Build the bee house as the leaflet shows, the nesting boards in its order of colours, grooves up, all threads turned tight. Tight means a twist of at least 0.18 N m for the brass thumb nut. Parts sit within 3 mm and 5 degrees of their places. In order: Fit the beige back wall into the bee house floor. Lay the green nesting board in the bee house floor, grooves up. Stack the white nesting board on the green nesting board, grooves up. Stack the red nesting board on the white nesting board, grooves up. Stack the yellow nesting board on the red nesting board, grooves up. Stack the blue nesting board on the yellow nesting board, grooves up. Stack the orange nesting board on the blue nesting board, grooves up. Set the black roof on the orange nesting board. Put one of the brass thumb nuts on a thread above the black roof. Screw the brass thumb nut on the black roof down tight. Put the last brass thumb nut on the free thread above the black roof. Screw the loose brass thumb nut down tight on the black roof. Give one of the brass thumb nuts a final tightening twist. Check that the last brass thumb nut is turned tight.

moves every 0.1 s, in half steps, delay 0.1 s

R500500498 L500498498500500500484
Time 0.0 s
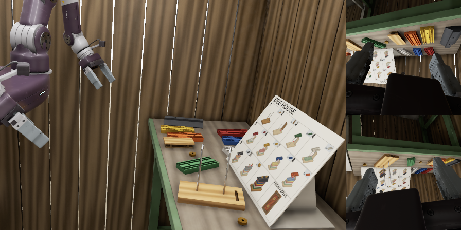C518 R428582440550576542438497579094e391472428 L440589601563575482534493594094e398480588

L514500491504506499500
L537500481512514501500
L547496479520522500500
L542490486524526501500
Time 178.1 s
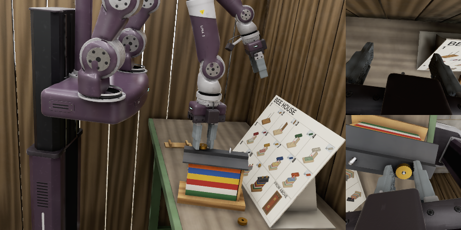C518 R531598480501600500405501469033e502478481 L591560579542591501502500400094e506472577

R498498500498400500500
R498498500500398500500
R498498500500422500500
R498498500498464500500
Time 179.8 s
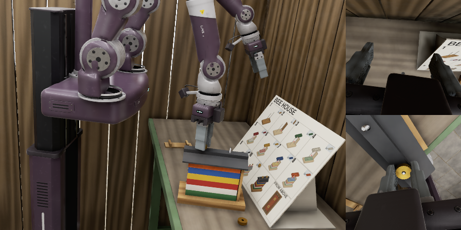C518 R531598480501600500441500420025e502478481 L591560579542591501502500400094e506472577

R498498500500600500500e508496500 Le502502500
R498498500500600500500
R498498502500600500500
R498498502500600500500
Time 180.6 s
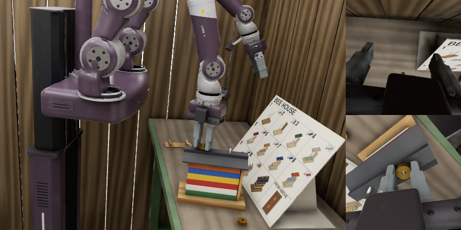C518 R531598480501600500418500557025e503477481 L591560579541591501502500400094e506473577

R500498500500600500500
R500498500500578500500
R500498500500536498500
hold
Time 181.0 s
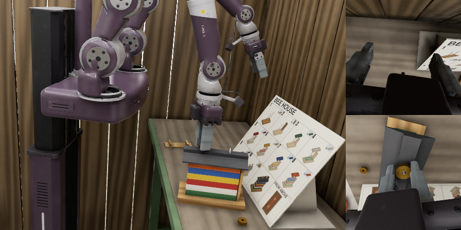C518 R531598480500600500474500597025e503477481 L591560579542591501502500400094e506473577

hold
R498498500500500500510
R498498500500500500508
hold
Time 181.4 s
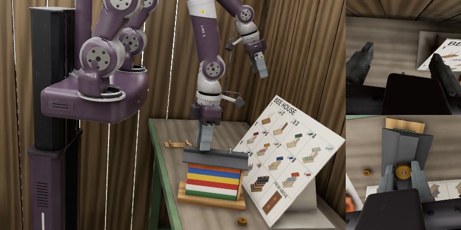C518 R531598480501600500478500597035e503477481 L591560579542591501502500400094e506473577

hold
R498500500500494500500
R498500500500456500500
R498498500500416500500
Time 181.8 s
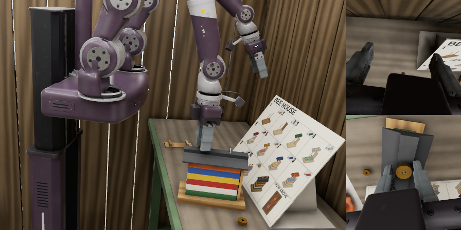C518 R531598480501600500476500597033e503477481 L591560579542591501502500400094e506473577

R498498500500400500500
R496498499498396500500
R496498499498396500500
R498498502500398500500
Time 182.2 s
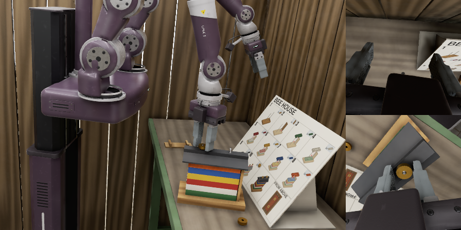C518 R531598480501600500418500558033e503477481 L591560579541591501502500400094e506473577

R498500502500396500500
R498500500500396500500
R498498500500396500500
R498498500500398500500
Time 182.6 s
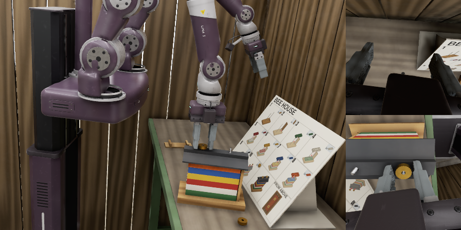C518 R531598480501600500402501482033e503477481 L591560579542591501502500400094e506473577

R498498500500398500500
R498498500498396500500
R498498500498396500500
R498500500500396500500
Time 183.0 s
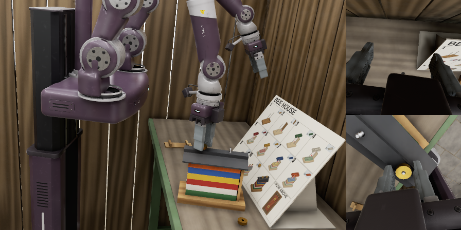C518 R531598480501600500443501418033e502477481 L591560579542591501502500400094e506473577

R498500500500396500500
R498498500498396500500
R498498500498396500500
R498498500500398500500
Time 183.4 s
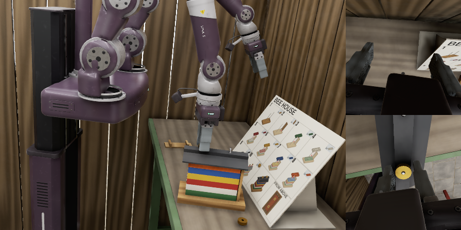C518 R531598480501600500520500402033e502477481 L591560579541591501502500400094e506473577

R498498500500398500500
R498498500498396500500
R498500500498396500500
R498500500500396500500
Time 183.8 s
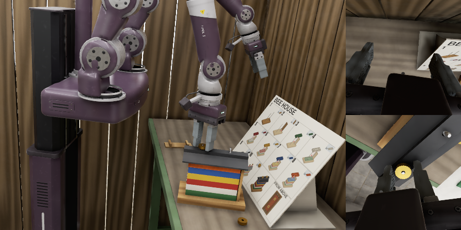C518 R531598480501600500578500437033e502478481 L591560579542591501502500400094e506473577

R498498500500396500500
R496498499498404500500
R496498501498442498500
R498498502500480498500
